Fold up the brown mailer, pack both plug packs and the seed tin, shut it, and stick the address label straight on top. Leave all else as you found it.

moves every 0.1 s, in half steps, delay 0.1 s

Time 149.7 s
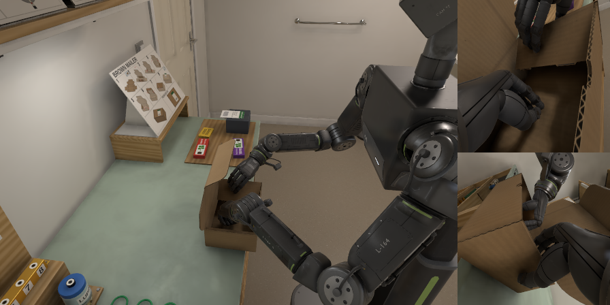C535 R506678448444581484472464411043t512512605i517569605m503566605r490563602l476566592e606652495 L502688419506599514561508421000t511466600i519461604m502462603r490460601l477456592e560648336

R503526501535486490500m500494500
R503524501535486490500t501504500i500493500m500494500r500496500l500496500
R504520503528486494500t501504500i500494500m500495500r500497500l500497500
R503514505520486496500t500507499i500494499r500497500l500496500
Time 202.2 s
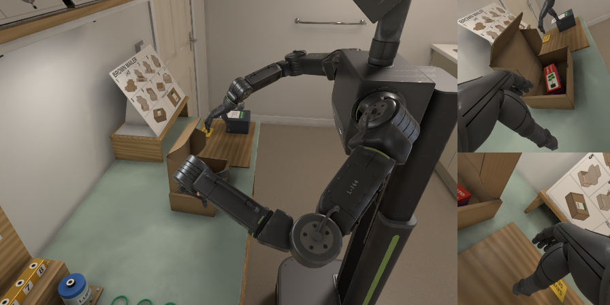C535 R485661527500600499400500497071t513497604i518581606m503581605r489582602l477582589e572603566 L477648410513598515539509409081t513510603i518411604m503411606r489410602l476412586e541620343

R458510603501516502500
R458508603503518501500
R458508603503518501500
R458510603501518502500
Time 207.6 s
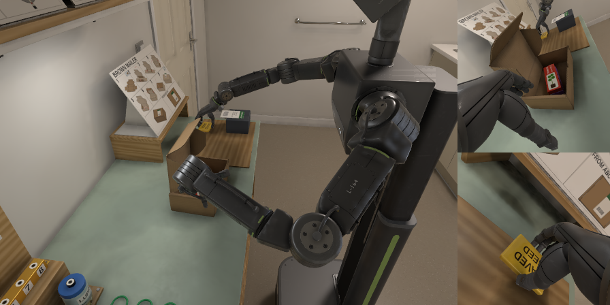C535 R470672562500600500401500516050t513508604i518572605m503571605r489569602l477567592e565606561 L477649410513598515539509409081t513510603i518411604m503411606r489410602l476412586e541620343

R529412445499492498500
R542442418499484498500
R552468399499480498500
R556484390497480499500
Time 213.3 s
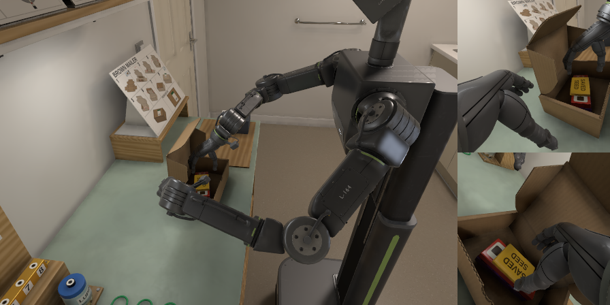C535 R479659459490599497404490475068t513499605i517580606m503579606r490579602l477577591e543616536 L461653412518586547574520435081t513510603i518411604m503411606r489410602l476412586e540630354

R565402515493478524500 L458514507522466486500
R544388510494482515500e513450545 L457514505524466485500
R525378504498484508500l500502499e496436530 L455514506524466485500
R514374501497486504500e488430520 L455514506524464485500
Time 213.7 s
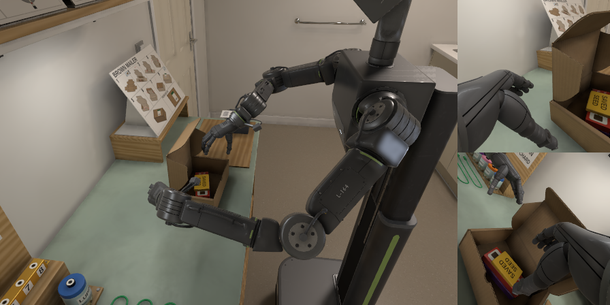C535 R489641461477597490410475464071t513498605i517581606m503581605r490580602l477581589e547609545 L453655413515577562587520455081t513510603i518411604m503411606r489410602l476412586e538632359

R509370500499488503500 L456514508524464485500
R502376499499488503500 L458512507524464485500
R467416490503492496500 L459512509524466485500
R429460479506496490500 L458514514522468486500
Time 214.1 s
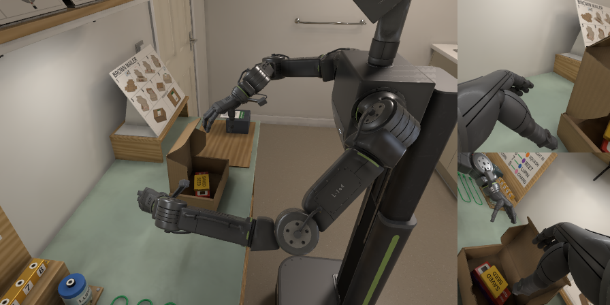C535 R490620461476596488414473457071t513498605i517581606m503581605r490580602l477580590e543598546 L445657415507565575596516477081t513510603i518411604m503411606r489410602l476412586e537634364

R401492472508500486500 L450518530517474486500
R391506471511500487500 L444520549512482489500
R391508471511500487500 L446524573507492492500
R391508471511502487500e450472409 L458528594503500494500
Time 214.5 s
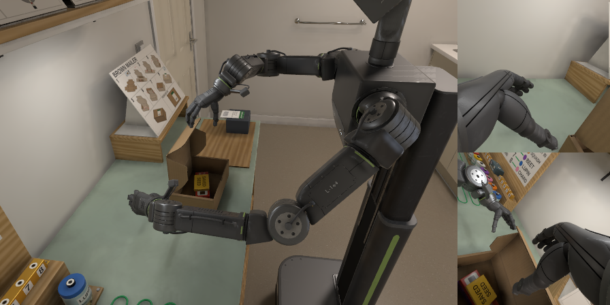C535 R475618457483598493412482455071t513498605i517581606m503581605r490580602l477580590e536595537 L437660419502557582599510491081t513510603i518411604m503411606r489410602l476412586e533633371

R392508473511502487500 L484534609502506495500
R399508473510502490500 L507538613502508495500
R430506481508500493500 L523542601502508495500e477470583
L528542585500506496500e481468574
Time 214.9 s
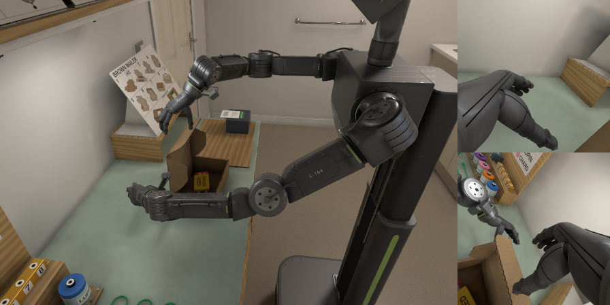C535 R454619451493600500411494455071t513498605i517581606m503581605r490580602l477580590e527589516 L432667439506554584599506489081t513510603i518411604m503411606r489410602l476412586e524626391

L531536561e492482552
L528530539499502498500e501494531
L522518520e501502515
R502500499 Le501500506
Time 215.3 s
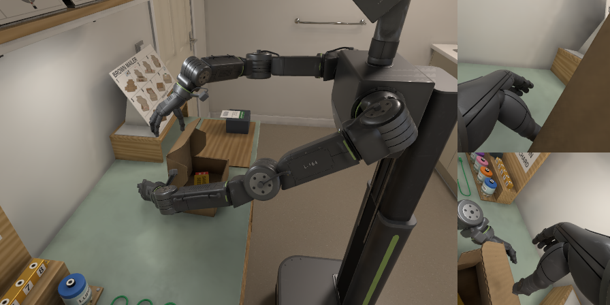C535 R452620451494600501411495455071t513498605i517581606m503581605r490580602l477580590e527589515 L436674449509554584599504486081t513510603i518411604m503411606r489410602l476412586e523625398

hold
hold
hold
hold
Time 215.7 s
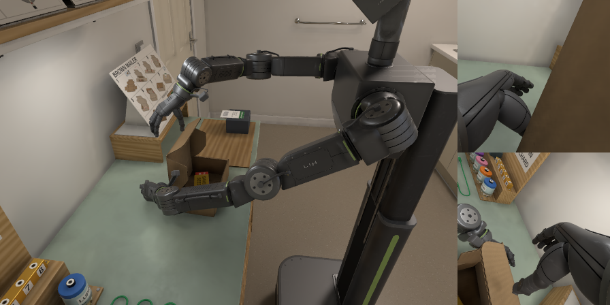C535 R452620450493600501411495455071t513498605i517581606m503581605r490580602l477580590e526589515 L437675450510554584599504486081t513510603i518411604m503411606r489410602l476412586e523625398

hold
R512518500499502494500t500495500i500505500m500505500r500506500l499505497
R523536501497504486500
R535542497
R543538495
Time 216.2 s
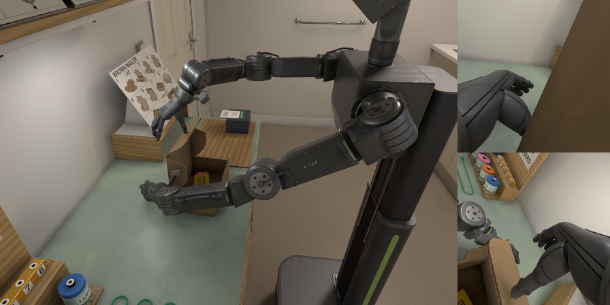C535 R455625450499600500410499456080t513493604i517586605m503585606r490586602l477582589e527592516 L436675450510554584599504486081t513510603i518411604m503411606r489410602l476412586e523625398

R548534492
R550534491
R550534491
R549536489
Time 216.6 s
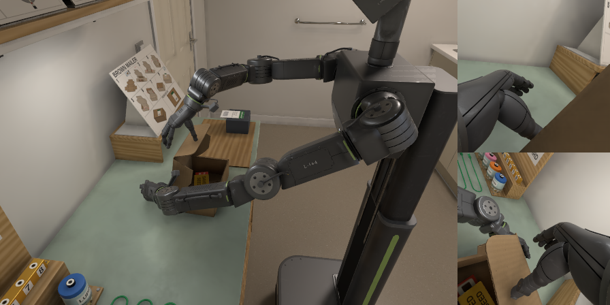C535 R463631449499600500410500456080t513493604i517586605m503586605r490586602l477582589e529596520 L437675450510554584599504486081t513510603i518411604m503411606r489410602l476412586e523625398

R547536490
R545538491
R544540489499500503500
R543542490501500506500
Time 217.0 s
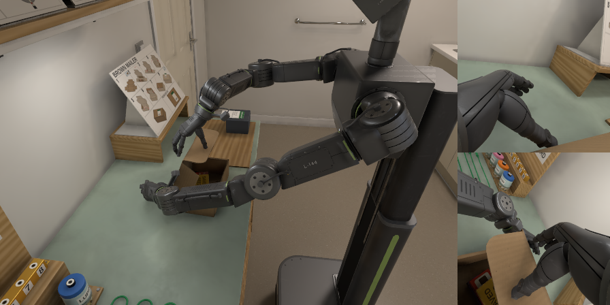C535 R470638447499600500410499456080t512493604i517586605m503586605r490586602l477582589e530600522 L437675450510554584599504486081t513510603i518411604m503411606r489410602l476412586e523625398

R539542492502500512500e511524512
R537544493505500518500e511524512
R536542494505500522500
R535544492504500525500t501501500 L506496499
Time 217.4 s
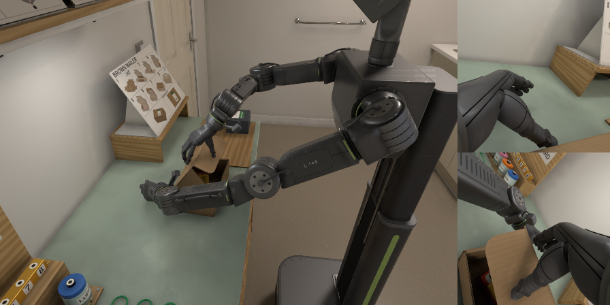C535 R477645446490599503410492456081t513492604i517586605m503586605r490586602l477582589e532605525 L437675450510554584599504486081t513510603i518411604m503411606r489410602l476412586e523625398

R527542495505498527500
R519542497505498527500
R511538499505500522500
R502536499503500519500t500503501
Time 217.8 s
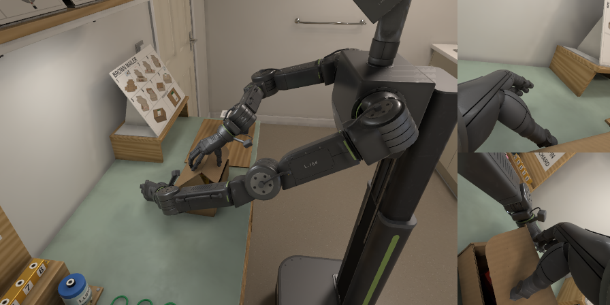C535 R480652445475597506413480456081t514491604i517586605m503586605r490586602l477582589e535611526 L437675450510554583599504486081t513510603i518411604m503411606r489410602l476412586e523625398

R490530503
R482526505t499504501
R484518504t498505501
Rt498506501
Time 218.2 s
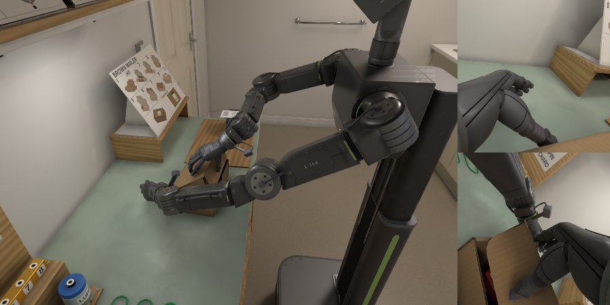C535 R478656446471595506414476455081t514490603i517586605m503586605r490586602l477583589e536614525 L437675449510554584599504486081t513509603i518411604m503411606r489410602l476412586e523625398

Rt498507501
Rt498508501 Lt499503499
Rt498507501
Rt498506501
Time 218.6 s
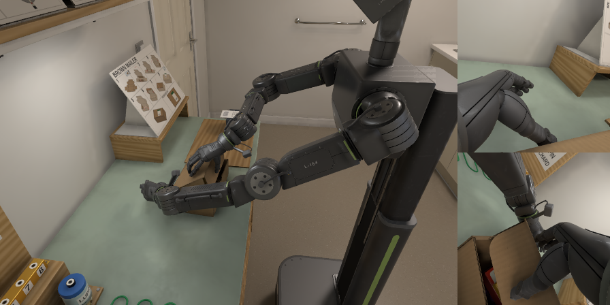C535 R477657446470595506414476455081t513493604i517586605m503586605r490586602l477583588e536614525 L437675450510554583599504486081t513509604i518411604m503411606r489410602l476412586e523625398

hold
Lt500504498
R498502501501500502500
R500508500502500508500
R504516500504498516500 Lt500503499
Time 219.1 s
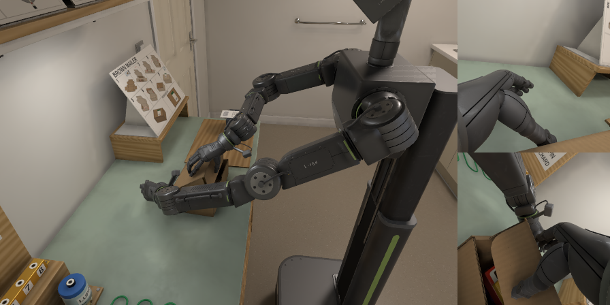C535 R477657446470595507414476455080t512493604i517586605m503586605r490586602l477583588e536615525 L437675450510554583599504486081t513508603i518411604m503411606r489410602l476412586e523625398

R508522498503498521500
R510524497504498523500e512524498 Lt500502500
R511524496504500525500e511524496 Lt500501500
R512522498504500520500
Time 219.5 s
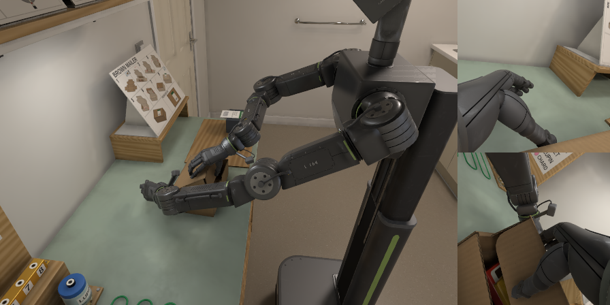C535 R478661445459591509417467454080t512494604i517586605m503586605r490586602l477584588e538619524 L437675449510554583599504486081t513509603i518411604m503411606r489410602l476412586e523625398

R515518499499500503500
R517512498495500482500i501499500 Lt501500499
R517512498493500467500 Lt500501500
R515512499493498463500i502496501 Lt500502500
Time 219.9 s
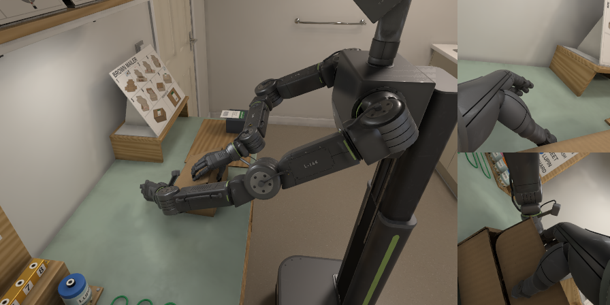C535 R480664445458590509418466455081t513494604i516589604m503586605r490586602l477584588e539620524 L437675450510554583599504486081t513508603i518411604m503411606r489410602l476412586e523625398

R512514498493498463500i502494502
R513518500493498463500t500500501
R511520499492500464500t501497500i501494502
R511522499492500465500t501496500e491486496
